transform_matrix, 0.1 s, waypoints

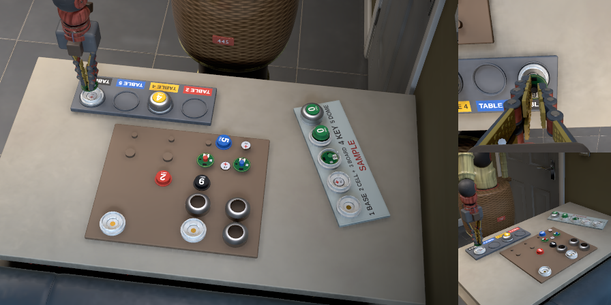R 480 -292 87, 0 1 -100, 7 -100 -1, 8. Base. Camera 1612 243 1426, -59 -9 -80, -18 98 2
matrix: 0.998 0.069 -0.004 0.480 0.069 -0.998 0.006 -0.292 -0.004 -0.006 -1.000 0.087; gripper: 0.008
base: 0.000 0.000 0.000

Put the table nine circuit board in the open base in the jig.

matrix: 0.997 0.072 -0.003 0.481 0.072 -0.997 0.006 -0.293 -0.003 -0.007 -1.000 0.085; gripper: 0.000
base: 0.001 0.000 0.000
